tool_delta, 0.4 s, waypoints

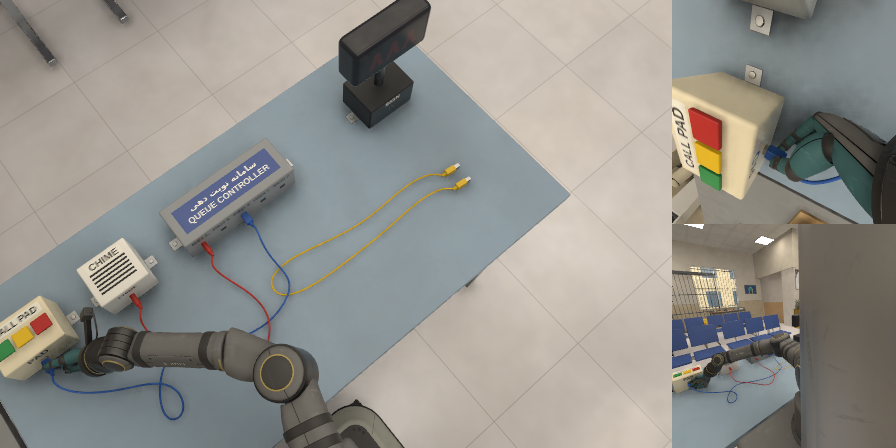R -555 1145 130, -98 9 -17, 9 100 4, 0, tips 12 31 103, 13 49 106, 5 37 53. Base. Camera 1183, 0 94 35, 100 0 0

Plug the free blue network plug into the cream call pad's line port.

R507497504501501499499t505531483i508465478m500500500 B500500500
